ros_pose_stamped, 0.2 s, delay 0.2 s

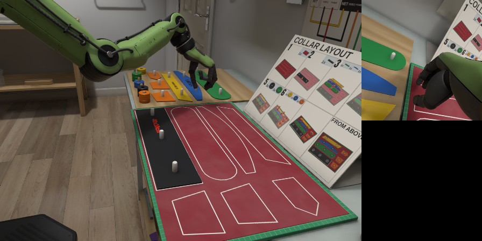R 569 -493 84, 0 0 -100, 45 -89 0, 23, tips 15 28 125, 23 65 126, 6 65 126, -10 40 66. Base. Camera -262 -835 397, 80 40 -45, 46 -88 3
pose: {position: {x: 0.5690, y: -0.4930, z: 0.0839}, orientation: {x: -0.973, y: -0.230, z: -0.002, w: 0.001}}
gripper: {position: 0.0225}
thumb: {thumb_x: 0.0154, thumb_y: 0.0277, thumb_z: 0.1247}
index: {index_x: 0.0234, index_y: 0.0651, index_z: 0.1258}
middle: {middle_x: 0.0064, middle_y: 0.0654, middle_z: 0.1256}
ring: {ring_x: -0.0102, ring_y: 0.0403, ring_z: 0.0655}
base: {forward: 0.0000, left: 0.0000, turn_left: 0.000}

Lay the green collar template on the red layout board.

pose: {position: {x: 0.5690, y: -0.4928, z: 0.0840}, orientation: {x: -0.973, y: -0.230, z: -0.002, w: 0.001}}
gripper: {position: 0.0229}
thumb: {thumb_x: 0.0154, thumb_y: 0.0278, thumb_z: 0.1247}
index: {index_x: 0.0243, index_y: 0.0656, index_z: 0.1258}
middle: {middle_x: 0.0064, middle_y: 0.0663, middle_z: 0.1259}
ring: {ring_x: -0.0102, ring_y: 0.0403, ring_z: 0.0656}
base: {forward: 0.1097, left: 0.0032, turn_left: 0.062}
